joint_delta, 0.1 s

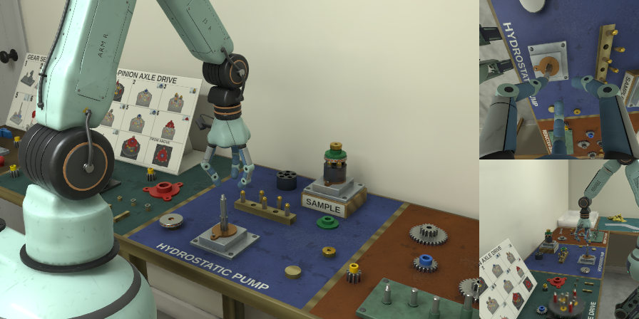R joints 6 12 127 1 34 29, 361 -40 155, 1 0 -100, 81 -59 1, 45, tips 0 -30 147, 27 15 147, -27 16 147. Torso joints 283. Base. Camera -508 -736 657, 73 57 -38, 60 -80 -3

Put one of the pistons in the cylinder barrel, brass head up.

R502565411501523427490t500502499i497499499m502499499 B500500500
